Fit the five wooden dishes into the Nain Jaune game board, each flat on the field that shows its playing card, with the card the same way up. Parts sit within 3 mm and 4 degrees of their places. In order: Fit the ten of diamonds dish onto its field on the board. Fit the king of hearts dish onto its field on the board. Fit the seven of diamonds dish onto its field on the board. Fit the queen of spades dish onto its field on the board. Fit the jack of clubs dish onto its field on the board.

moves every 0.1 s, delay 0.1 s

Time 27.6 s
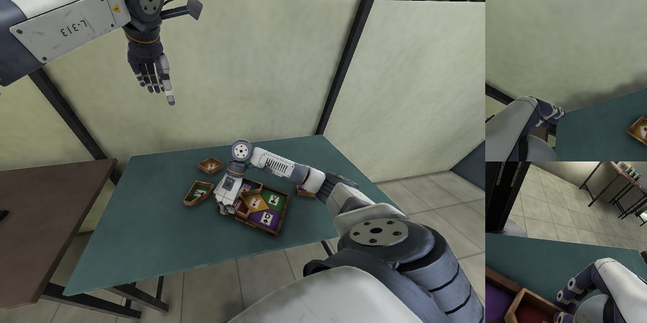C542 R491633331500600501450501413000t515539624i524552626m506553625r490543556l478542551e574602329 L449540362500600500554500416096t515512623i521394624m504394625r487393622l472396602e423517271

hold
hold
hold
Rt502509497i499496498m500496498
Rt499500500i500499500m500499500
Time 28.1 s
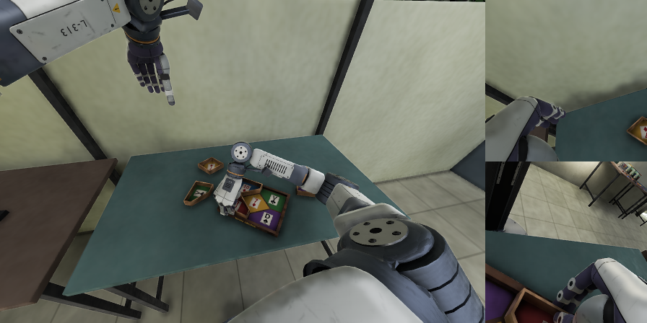C542 R491634331500600501450501413000t515539624i524552626m506553625r490543556l478542551e574603328 L449540362500600500554500416096t515512623i521394624m504394625r487393622l472396602e423517271

Rt500498500i500502500m500502500
Rt500496500i500504500m500504500
Rt500492500i501511500m500509500r500499502l500499501
Ri499510500r501497503l500500503
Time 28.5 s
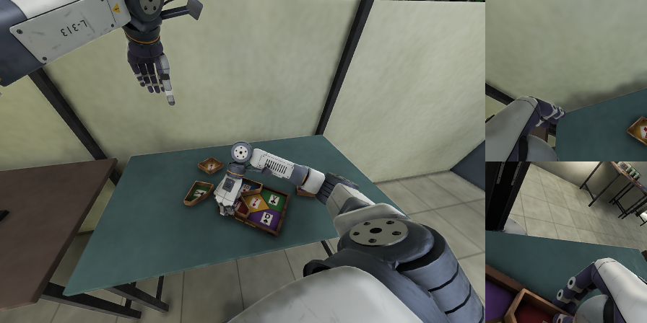C542 R491634331500600501450501413003t515536624i524554626m506555626r490543556l478542551e574603328 L449540362500600500554500416096t515512623i521394624m504394625r487393622l472396602e423517272

Rt500497500i499506500m500505500r500499505l500499503
Rr500499503l501498506
R500494500500501500500r500501505
R499483501500503500500r500499505l500500503
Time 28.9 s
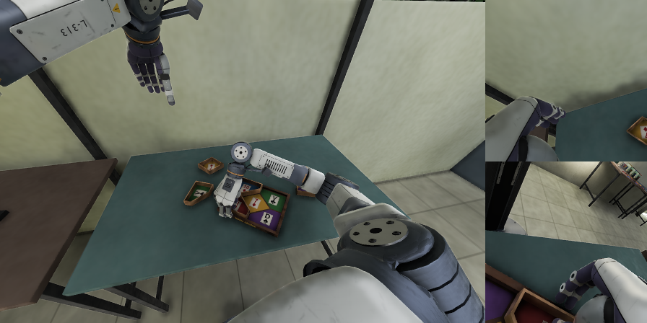C542 R491634331500600501450501413017t515531624i524563626m506563626r490541560l478540555e574603328 L449540362500600500554500416096t515512623i521394624m504394625r487393622l472396602e423517271

R497477506500507500500r500499505l500500502
R493480513500513500500
R489487520500518500500r500500501
R487491525500520500500l501500501
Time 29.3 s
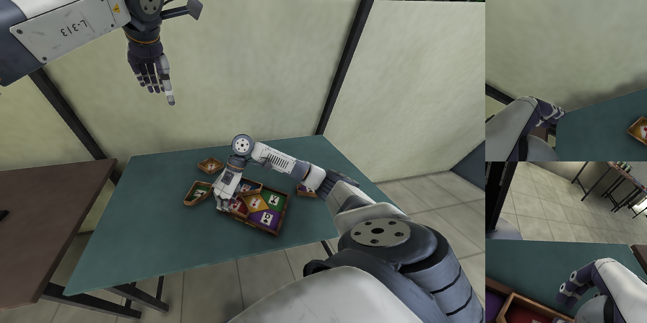C542 R490626334500600502442501419016t515531624i524563626m506563626r490540566l478539559e574601330 L449540362500600500554500416096t515512623i521394624m504394625r487393622l472396602e423517272

R486493526500520500500
R486495527500520500500
R486496527500520500500
R485496528501521500500
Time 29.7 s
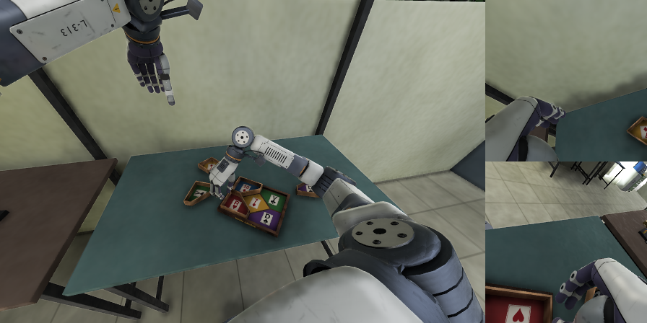C542 R484623344501600501421501439016t515531624i524563626m506563626r490540566l479539560e571600332 L449540362500600500554500416096t515512623i521394624m504394625r487393622l472396602e423517271

R485497529501521500500
R485498528501520500500
R485498528500520500500
R485498528500520500500
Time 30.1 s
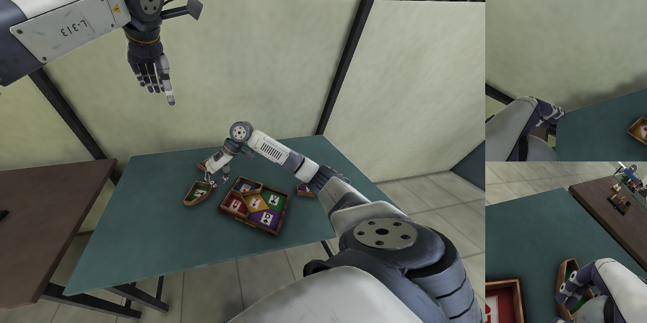C542 R478622356501600501406502465016t515531624i524563626m506563626r490540566l479539560e567599333 L449540362500600500554500416096t515512623i521394624m504394625r487393622l472396602e423517271

R485499529501520500500
R485499529501520500500
R485500528500520500500
R485500529500520500500
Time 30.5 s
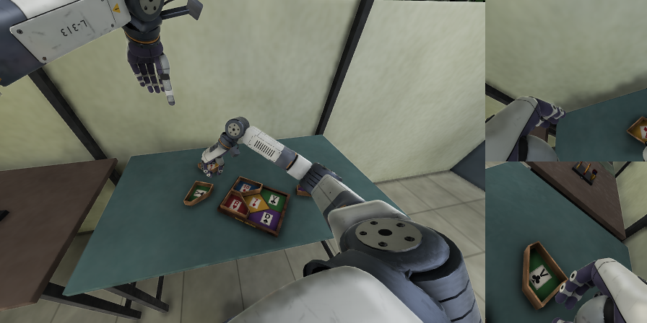C542 R471621368502600500400502493016t515531624i524563626m506563626r490540566l479539560e562598335 L449540362500600500554500416096t515512623i521394624m504394625r487393622l472396602e423517271

R485500528501520500500
R485500528501520500500
R485500528501520500500
R485500528501520500500
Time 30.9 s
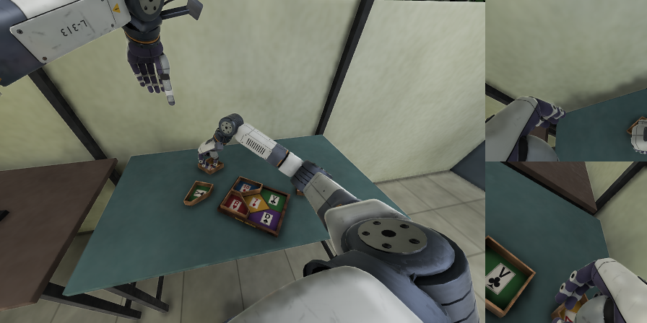C542 R465621380502600500403502522016t515531624i524563626m506563626r490540566l479539560e554597337 L449540362500600500554500416096t515512623i521394624m504394625r487393622l472396602e423517271

R486501527500520500500
R486502528500520500500
R486502527501520500500
R486502526501520500500
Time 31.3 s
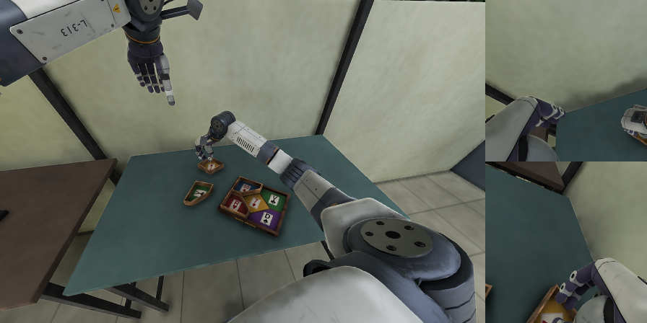C542 R459622392502600499413502549016t515531624i524563626m506563626r490540566l479539560e545596338 L449540362500600500554500416096t515512623i521394624m504394625r487393622l472396602e423517271

R488503522500519500500
R490505518500518500500
R494506512501513499500
R498507505501506499500
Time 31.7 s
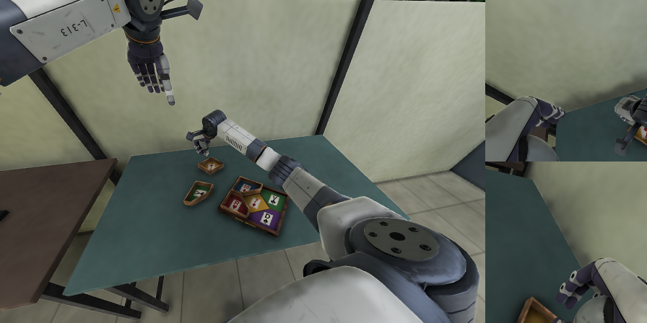C542 R454623401502600498430503571016t515531624i524563626m506563626r490540566l479539560e536593339 L449540362500600500554500416096t515512623i521394624m504394625r487393622l472396602e423517271

R500506501
hold
hold
hold
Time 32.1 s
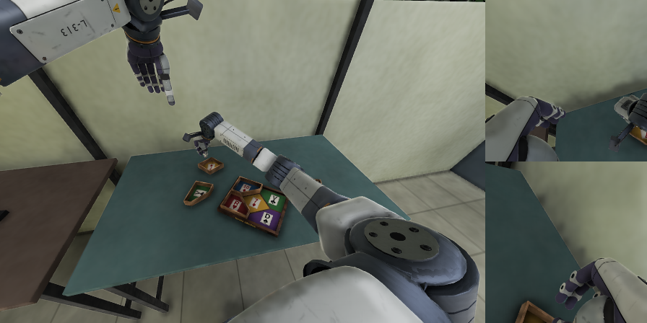C542 R453625403502600499434503575016t515531624i524563626m506563626r490540566l479539560e534594338 L449540362500600500554500416096t515512623i521394624m504394625r487393622l472396602e423517271

R500512500500500501500
R500524500
R500528500
R499521500
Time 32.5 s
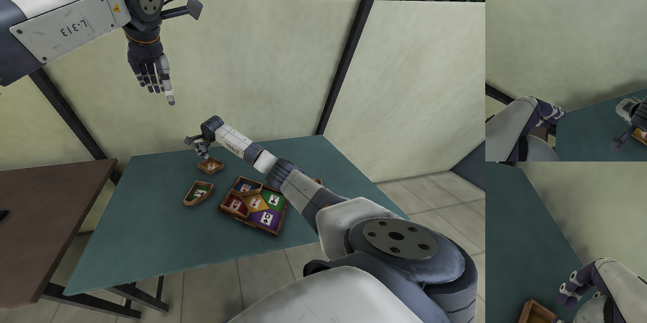C542 R454629403502600499434502575016t515531624i524563626m506563626r490540566l479539560e534596337 L449540362500600500554500416096t515512623i521394624m504394625r487393622l472396602e423517272

R500512500
R500504500500500500500
hold
hold
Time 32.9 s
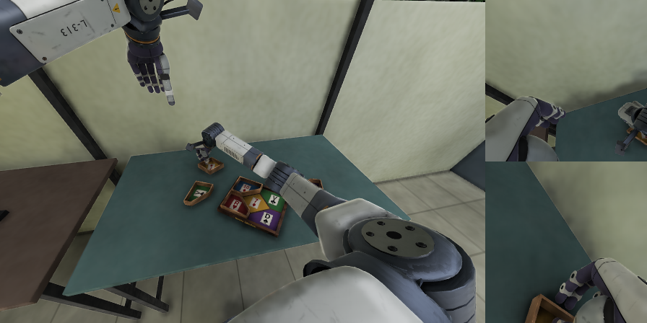C542 R453636403501600498434502575016t515531624i524563626m506563626r490540566l479539560e534598336 L449540362500600500554500416096t515512623i521394624m504394625r487393622l472396602e423517272

Rt500505500i500494500m500494500
hold
Rt500505500i500493500m500494500
Rt500505500i500493499m500494499
Rt500504500i500493500m500494500
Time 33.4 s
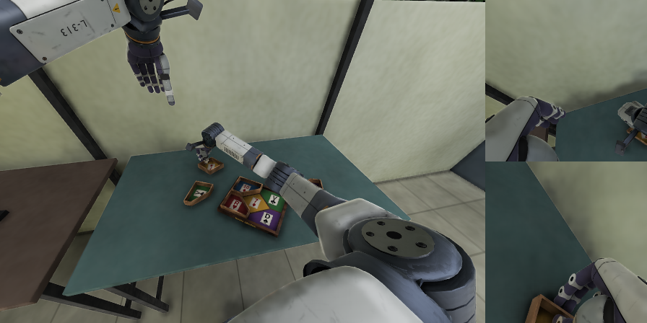C542 R453636403501600498434502575006t515536624i524557626m506557626r490540566l479539560e534598336 L449540362500600500554500416096t515512623i521394624m504394625r487393622l472396602e423517271

Rt500505500m500495500
Rt501504499i499498499m500499499
Rt501511496i498496497m500497497r500500498l500500498
Rt502517493i498493496m499494496r500500497
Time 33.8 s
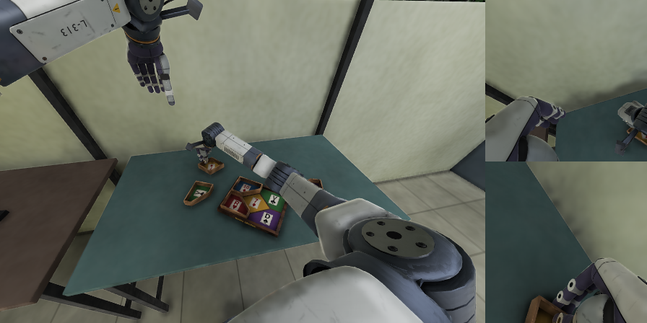C542 R453636403501600498434502575001t515537625i524553626m506553626r490540566l479539560e534598336 L449540362500600500554500416096t515512623i521394624m504394625r487393622l472396602e423517272

Rt502517493i498492496m499493496l501500497
R500498500i498490497m499492496r500500497
R500489500r500500497l501501498
R501479500500499500500l500500498
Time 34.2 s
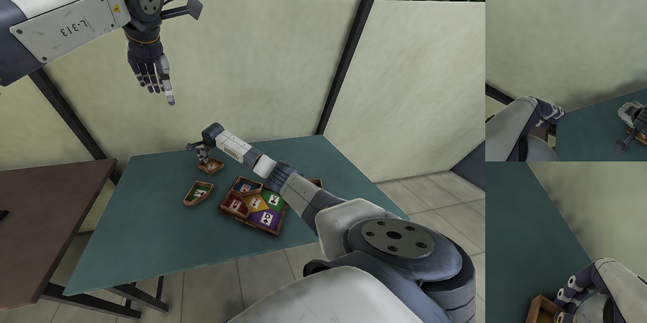C542 R453636403501600498434502575000t515540624i524553625m506553625r490540563l479539557e534598336 L449540362500600500554500416096t515512623i521394624m504394625r487393622l472396602e423517271

R503474497500494500500r500500497l500500498
R507476493500488500500e513491507
R510482488499483500500t502517494r500501497l500501498
R514488486499481500500
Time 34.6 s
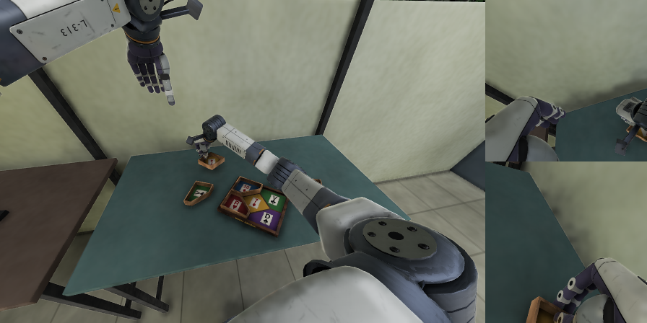C542 R455627401502600499428502569000t515539624i524552626m506553625r490540560l479540554e537595338 L449540362500600500554500416096t515512623i521394624m504394625r487393622l472396602e423517272

R516493484500481500500
R517494483500480500500i498492496r500501498l500501498
R517495482499480500500
R517495482499480500500
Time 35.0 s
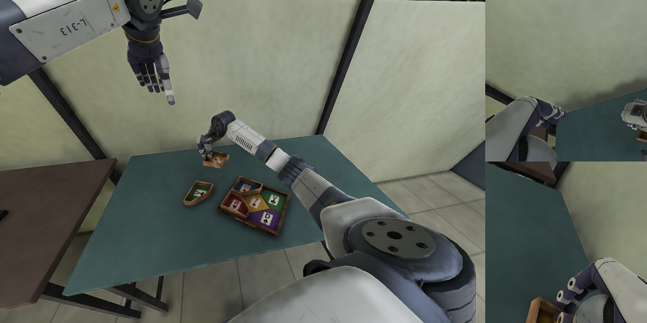C542 R461623395502600499412502547000t514539624i524551626m506553625r490541558l478541552e546595339 L449540362500600500554500416096t515512623i521394624m504394625r487393622l472396602e423517271

R517497482499481500500r499501499
R517497481500480500500
R518497481500480500500
R519497481499480500500
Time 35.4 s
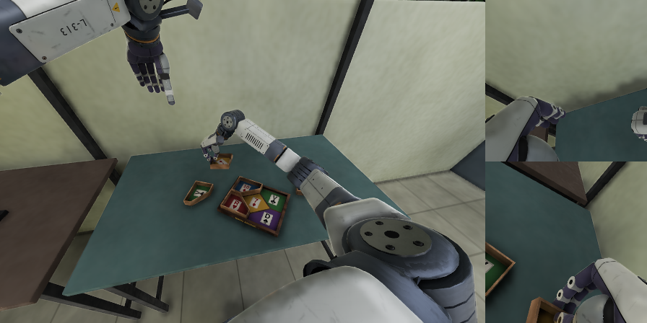C542 R468621387502600500402502520000t514539624i524552625m506553625r490542556l478541551e553595338 L449540362500600500554500416096t515512623i521394624m504394625r487393622l472396602e423517271

R518498482499481500500
R518498482499481500500
R518498481500480500500
R518498481500480500500
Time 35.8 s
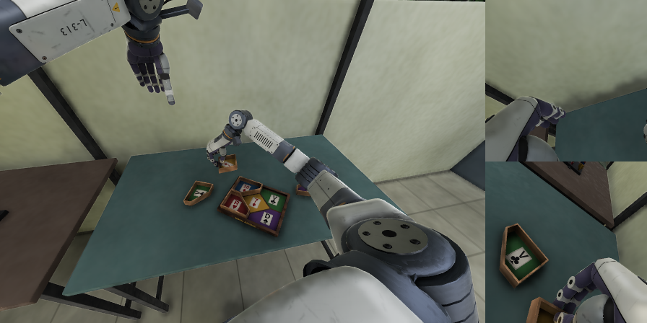C542 R476620379502600500400502491000t514539624i524552625m506553625r490542556l478541551e560595337 L449540362500600500554500416096t515512623i521394624m504394625r487393622l472396602e423517271

R518499480500480499500
R519499480499480499500
R519499481499480500500
R518499482499481500500
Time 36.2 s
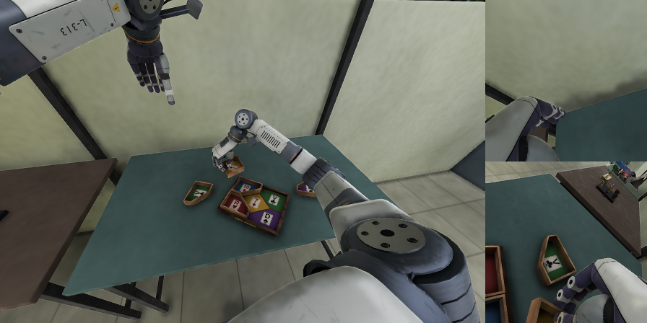C542 R483619371502600501407502463000t514539624i524552625m506553625r490542556l478541551e565595336 L449540362500600500554500416096t515512623i521394624m504394625r487393622l472396602e423517271

R518499481500481500500
R518499480500480499500
R519499481500480499500
R518500481499480500500
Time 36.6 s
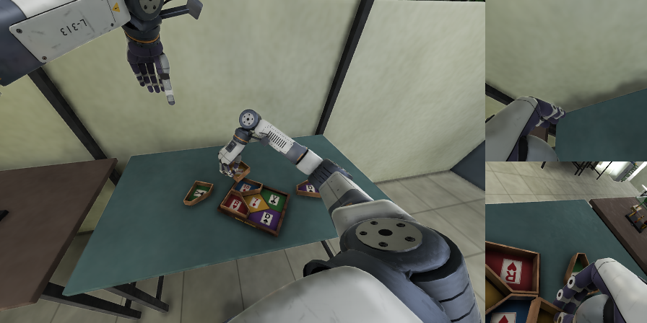C542 R491619363502600502421502438000t514539624i524552625m506553625r490542556l478541551e569595335 L449540362500600500554500416096t515512623i521394624m504394625r487393622l472396602e423517271

R518500481499481500500t503518493r500501500
R518500481500481500500e513491500
R518500481500480499500e516483502
R519500481500480499500e516480503
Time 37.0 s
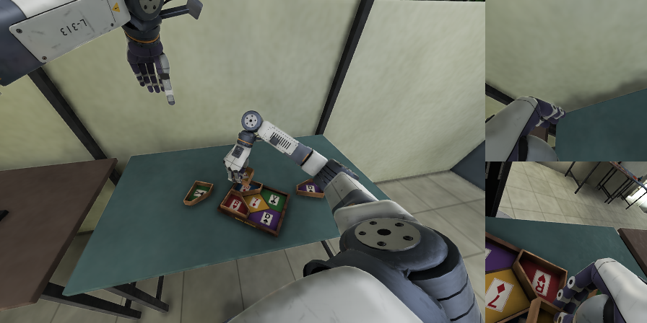C542 R499619355501600502442502419000t515539624i524552625m506553625r490543556l478541551e573594334 L449540362500600500554500416096t515512623i521394624m504394625r487393622l472396602e423517271

R518500481499480500500e514484501
R518500481499480500500e513484501
R517500482499481500500e512486500
R518501482500481500500e511486500
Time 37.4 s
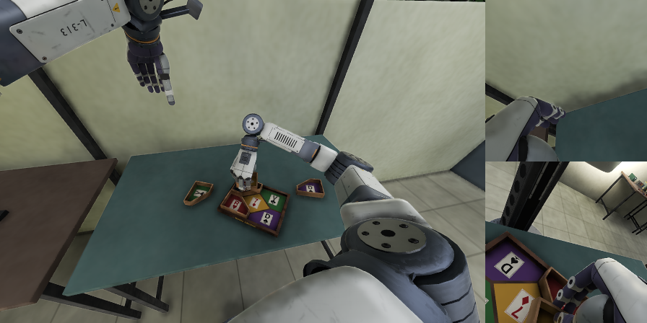C542 R506619347501600502468502405000t515539624i524552625m506553625r490543556l478541551e580586335 L449540362500600500554500416096t515512623i521394624m504394625r487393622l472396602e423517271

R517501482500480500500e510487500
R516501483500480500500e509487500
R516502484499480500500e507488500
R515502485500481499500e507488500
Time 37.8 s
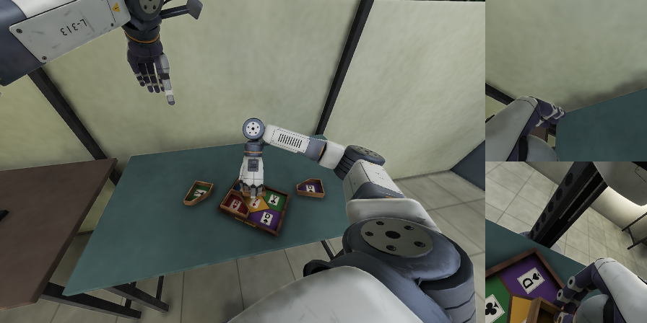C542 R514620340500600502496502400000t515539624i524552625m506553625r490543556l478541551e584581335 L449540362500600500554500416096t515512623i521394624m504394625r487393622l472396602e423517271

R512503488500483499500e503491501
R508504491500485500500e502494501
R504506495499491500500e501495501
R502506498e500496501
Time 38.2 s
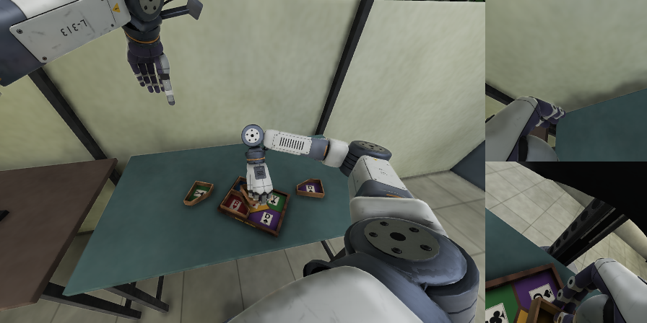C542 R519621335500600502521502402000t515539624i524552625m506553625r490543556l478541551e586577335 L449540362500600500554500416096t515512623i521394624m504394625r487393622l472396602e423517272

R500504500e500497501
R500502500500500500500
hold
hold
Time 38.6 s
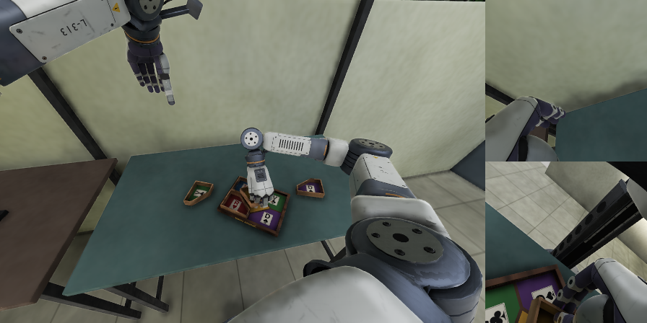C542 R519623334500600502524502403000t515539624i524552625m506553625r490543556l478541551e586575335 L449540362500600500554500416096t515512623i521394624m504394625r487393622l472396602e423517271

R501502500502502501500
R501505500503504502500
R501507499503505502500
R501507499503505502500
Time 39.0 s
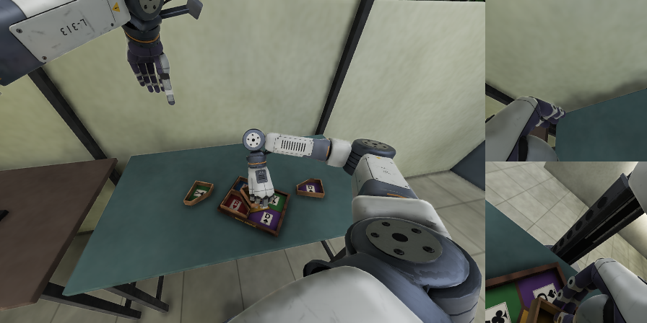C542 R519624334498600504521505402000t515539624i524552625m506553625r490543556l478541551e588575334 L449540362500600500554500416096t515512623i521394624m504394625r487393622l472396602e423517271

R501508500
R500509500
R499512500
R498514501
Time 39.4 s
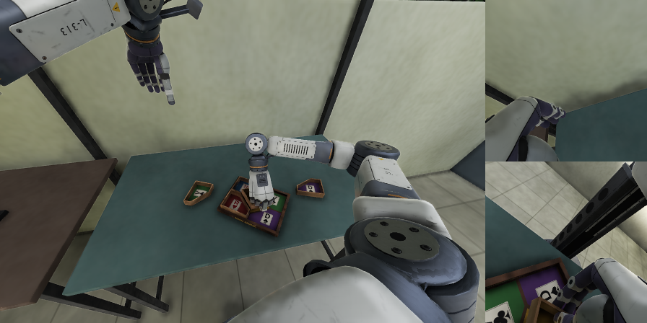C542 R519628334497600507517507402000t515539624i524552625m506553625r490543556l478541551e590576333 L449540362500600500554500416096t515512623i521394624m504394625r487393622l472396602e423517271

R498512501
R498510501
R499507500
R499505500
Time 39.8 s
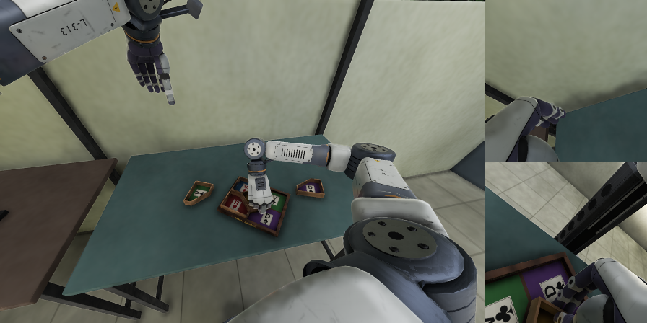C542 R519633334497600506517507402000t515539624i524552625m506553625r490543556l478541551e589578333 L449540362500600500554500416096t515512623i521394624m504394625r487393622l472396602e423517271

hold
R500501500
hold
hold
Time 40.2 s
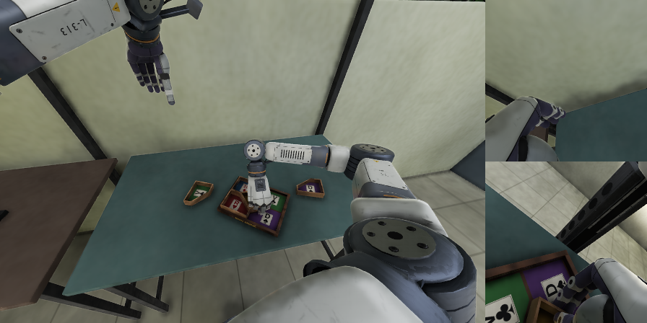C542 R519634334497600507517507402000t515539624i524552625m506553625r490543556l478541551e588578333 L449540362500600500554500416096t515512623i521394624m504394625r487393622l472396602e423517271

hold
Rt503514495i498494498m500494498
Rt501505498i499498499m500498499
Rt500499500i500501500m500501500
Rt500497500i500503500m500503500
Rt500495500i500505500m500505500
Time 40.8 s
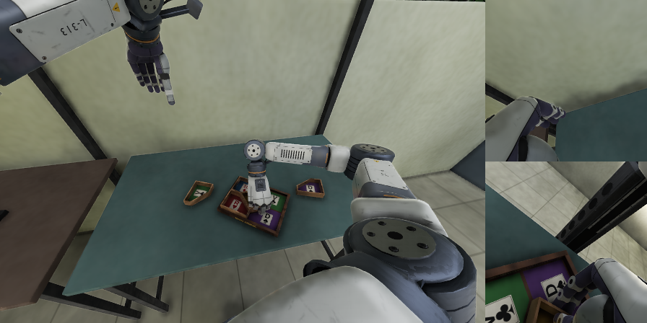C542 R519634334497600507517507402001t514537624i524553625m506554625r490543556l478541551e588578333 L449540362500600500554500416096t515512623i521394624m504394625r487393622l472396602e423517272

Rt500493500i500510500m500508500r500499502l500499501
Rt500495500i500508500m500506500r500498506l501498505
Rt500498500i500505500r500499504l500499504
R500498500r500499503l500499503
